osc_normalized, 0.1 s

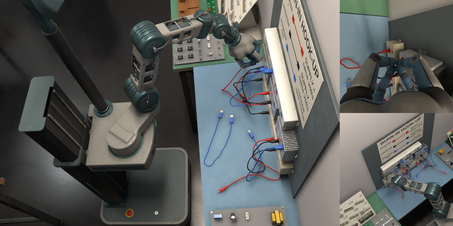R 615 305 191, 53 2 -85, 62 -69 38, 5, tips 0 -14 154, 10 0 153, 0 9 153, -13 0 154. Base. Camera 469 -579 1377, -15 48 -87, 99 3 -16

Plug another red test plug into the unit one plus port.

[0.005, 0.000, 0.016, 0.000, 0.013, 0.002, 1.00, 0.000, 0.019, -0.012, -0.025, 0.000, -0.019, 0.000, -0.031, -0.019, 0.031, 0.000, -0.025, 0.000, 0.000, 0.000]
